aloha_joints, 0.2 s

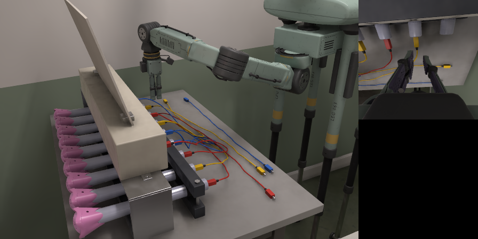R joints -11 111 83 89 -111 -97 -66, 648 -319 102, 0 -1 -100, -26 -97 1, 23. Torso joints 592. Base. Camera 1235 771 600, -48 -75 -45, -83 56 -4
[-0.190, 1.930, 1.442, 1.562, -1.935, -1.690, -1.155, 0.19, 0.592, 0.000, 0.000, 0.000]

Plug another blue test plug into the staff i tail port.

[-0.188, 1.933, 1.405, 1.614, -1.948, -1.706, -1.054, 0.19, 0.592, 0.000, 0.000, 0.000]
